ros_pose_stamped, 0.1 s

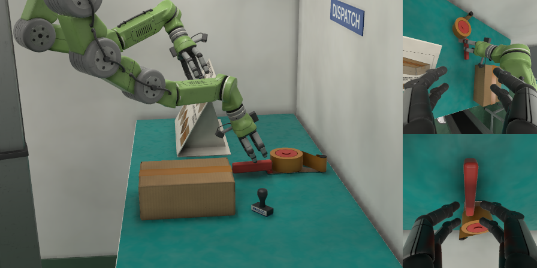R 645 -27 74, 42 -2 -91, 12 99 4, 37, tips 18 -26 146, 18 27 146, -18 26 146, -18 -26 146. L 519 153 299, 25 -58 -78, -19 -82 54, 85, tips 19 51 147, 18 -50 147, -18 -51 147, -18 50 147. Base. Camera -103 -1681 765, 30 90 -32, 94 -33 -2
right_pose: {position: {x: 0.6447, y: -0.0266, z: 0.0743}, orientation: {x: 0.063, y: 0.974, z: 0.004, w: 0.217}}
right_gripper: {position: 0.0367}
right_thumb: {thumb_x: 0.0181, thumb_y: -0.0258, thumb_z: 0.1460}
right_index: {index_x: 0.0184, index_y: 0.0269, index_z: 0.1461}
right_middle: {middle_x: -0.0184, middle_y: 0.0263, middle_z: 0.1462}
right_ring: {ring_x: -0.0184, ring_y: -0.0260, ring_z: 0.1463}
left_pose: {position: {x: 0.5195, y: 0.1534, z: 0.2985}, orientation: {x: 0.942, y: -0.053, z: 0.147, w: 0.297}}
left_gripper: {position: 0.0852}
left_thumb: {thumb_x: 0.0186, thumb_y: 0.0509, thumb_z: 0.1468}
left_index: {index_x: 0.0184, index_y: -0.0504, index_z: 0.1469}
left_middle: {middle_x: -0.0184, middle_y: -0.0506, middle_z: 0.1467}
left_ring: {ring_x: -0.0184, ring_y: 0.0504, ring_z: 0.1468}
base: {forward: 0.0000, left: 0.0000, turn_left: 0.000}

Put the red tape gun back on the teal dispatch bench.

right_pose: {position: {x: 0.6344, y: -0.0261, z: 0.1076}, orientation: {x: 0.063, y: 0.975, z: 0.003, w: 0.215}}
right_gripper: {position: 0.0626}
right_thumb: {thumb_x: 0.0181, thumb_y: -0.0408, thumb_z: 0.1461}
right_index: {index_x: 0.0184, index_y: 0.0419, index_z: 0.1461}
right_middle: {middle_x: -0.0184, middle_y: 0.0403, middle_z: 0.1462}
right_ring: {ring_x: -0.0184, ring_y: -0.0400, ring_z: 0.1463}
left_pose: {position: {x: 0.5188, y: 0.1534, z: 0.2990}, orientation: {x: 0.942, y: -0.053, z: 0.148, w: 0.297}}
left_gripper: {position: 0.0859}
left_thumb: {thumb_x: 0.0185, thumb_y: 0.0512, thumb_z: 0.1467}
left_index: {index_x: 0.0184, index_y: -0.0508, index_z: 0.1469}
left_middle: {middle_x: -0.0184, middle_y: -0.0510, middle_z: 0.1467}
left_ring: {ring_x: -0.0184, ring_y: 0.0508, ring_z: 0.1467}
base: {forward: -0.0001, left: 0.0000, turn_left: 0.000}
